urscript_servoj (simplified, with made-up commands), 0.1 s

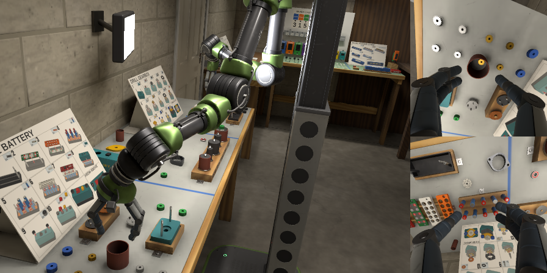R joints 24 -9 119 -37 -92 -119, 364 -419 209, 0 0 -100, 5 100 0, 60, tips 0 -39 145, 12 38 147, -12 38 147. L joints 70 21 63 37 -65 113, 324 716 100, 0 0 -100, 98 22 0, 60, tips 0 39 145, 12 -38 146, -12 -38 147. Torso joints 836. Base. Camera -20 1389 648, 20 -91 -36, -97 -24 8
right: servoj([0.4248, -0.1602, 2.0775, -0.6379, -1.6051, -2.0717])
right: rq_move(133)
right: set_thumb([0.000, -0.039, 0.145])
right: set_index([0.012, 0.038, 0.147])
right: set_middle([-0.012, 0.038, 0.147])
left: servoj([1.2229, 0.3750, 1.1033, 0.6399, -1.1423, 1.9679])
left: rq_move(134)
left: set_thumb([0.000, 0.039, 0.145])
left: set_index([0.012, -0.038, 0.146])
left: set_middle([-0.012, -0.038, 0.147])
set_torso([0.836])
set_base([0.000, 0.000, 0.0000])

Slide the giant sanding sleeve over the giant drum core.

right: set_thumb([0.000, -0.039, 0.146])
left: servoj([1.2241, 0.4124, 0.9122, 0.6908, -1.0199, 1.8592])
left: rq_move(151)
left: set_thumb([0.000, 0.034, 0.145])
left: set_index([0.012, -0.033, 0.146])
left: set_middle([-0.012, -0.033, 0.147])
set_base([0.000, 0.000, -0.0001])
